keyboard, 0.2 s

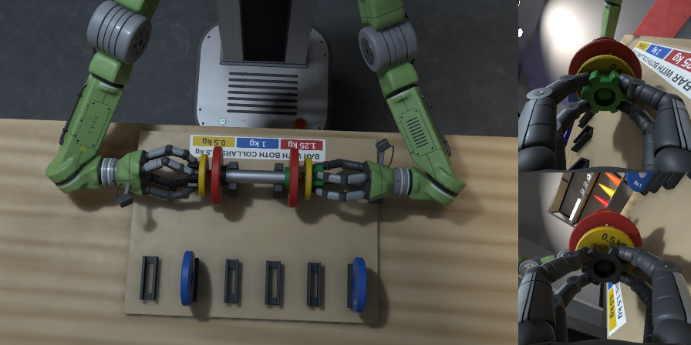R -140 1240 290, 100 -1 -3, -1 84 -55, 28, tips 18 -23 145, 18 21 144, -18 24 145, -18 -21 145. L 126 1239 281, -100 0 4, 2 84 55, 29, tips 18 22 145, 18 -23 145, -18 -22 144, -18 23 145. Base. Camera 1327, 0 97 23, 100 0 0

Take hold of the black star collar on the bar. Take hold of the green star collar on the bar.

R> i24 l1 x15 middle 0 1 1 ring 0 -1 1 L> k24 j1 x15 index 0 -1 1 middle 0 -1 1 ring 0 1 1
